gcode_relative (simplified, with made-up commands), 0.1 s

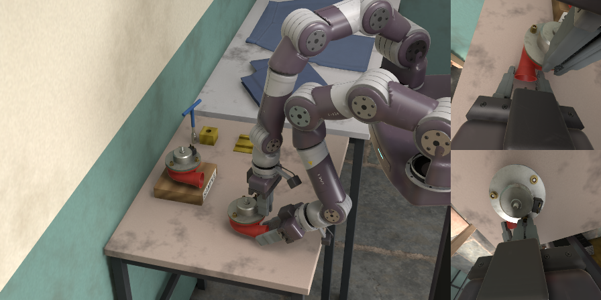R 406 -34 78, 0 0 -100, -50 -86 0, 8. L 407 3 27, 73 -30 -61, -38 -92 0, 46. Base. Camera 506 1338 1269, 0 -81 -59, -100 2 -3

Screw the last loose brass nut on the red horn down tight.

T1 G91 G1 X0.0 Y0.0 Z0.0 A0.0 B0.0 C0.0 S18.1
T2 G91 G1 X0.0 Y0.0 Z0.0 A0.0 B0.0 C0.0 S38.0
